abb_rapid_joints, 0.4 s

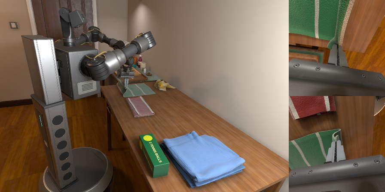R joints 112 6 -115 105 -60 19 125, 461 -44 860, -7 4 -100, -90 44 8, 3. L joints 111 14 -121 89 -68 23 -134, 558 166 860, -6 4 -100, -90 43 7, 3. Torso joints 622. Base. Camera -414 -1013 1353, 69 60 -41, 67 -74 6
T_ROB_R: MoveAbsJ [111.7,6.0,-114.5,105.1,-60.4,18.7,125.0], vmax, fine, tool0;
T_ROB_R: g_MoveTo 2.7;
T_ROB_L: MoveAbsJ [110.6,14.5,-121.2,88.7,-67.8,23.4,-133.5], vmax, fine, tool0;
T_ROB_L: g_MoveTo 2.7;
Set_torso [622.0];
Set_base [0.0,0.0,0.0];

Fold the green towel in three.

T_ROB_R: MoveAbsJ [108.9,7.5,-117.3,97.5,-59.6,22.2,116.4], vmax, fine, tool0;
T_ROB_R: g_MoveTo 0.5;
T_ROB_L: MoveAbsJ [107.2,6.6,-125.7,72.8,-68.9,30.9,-141.6], vmax, fine, tool0;
T_ROB_L: g_MoveTo 0.0;
Set_base [0.1,0.0,0.0];
